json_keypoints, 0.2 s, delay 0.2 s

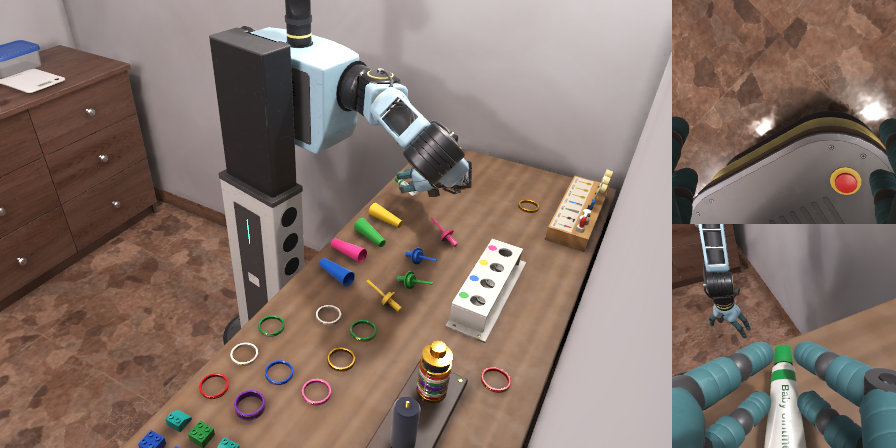R 228 -230 851, 22 83 -50, 97 -26 0, 12, tips 19 -14 131, 19 14 131, -19 17 132, -19 -16 132. L 144 252 429, -8 23 -97, 82 -54 -19, 112, tips 19 66 131, 19 -66 131, -19 -66 131, -19 66 131. Base. Camera -891 -974 1665, 60 54 -59, 67 -74 0
{"right": {"points": [201.0, -330.4, 910.9, 212.5, -226.1, 850.5, 243.0, -234.2, 850.6], "thumb": [18.6, -13.9, 130.9], "index": [18.6, 13.9, 131.2], "middle": [-18.6, 16.6, 132.0], "ring": [-18.6, -16.5, 132.1]}, "left": {"points": [153.4, 224.5, 545.8, 198.4, 216.5, 416.8, 90.0, 287.0, 441.8], "thumb": [18.6, 66.1, 131.0], "index": [18.6, -66.1, 131.0], "middle": [-18.6, -66.1, 131.1], "ring": [-18.6, 66.1, 131.0]}, "base": [0.0, 0.0, 0.000]}

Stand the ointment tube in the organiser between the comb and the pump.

{"right": {"points": [206.1, -335.9, 918.7, 216.6, -232.7, 856.2, 247.5, -240.7, 856.5], "thumb": [18.6, -14.1, 131.0], "index": [18.6, 14.3, 131.4], "middle": [-18.6, 10.1, 130.0], "ring": [-18.6, -9.3, 129.4]}, "left": {"points": [153.6, 224.6, 545.8, 198.6, 216.4, 416.7, 90.2, 286.9, 441.7]}, "base": [0.1, 0.0, 0.000]}
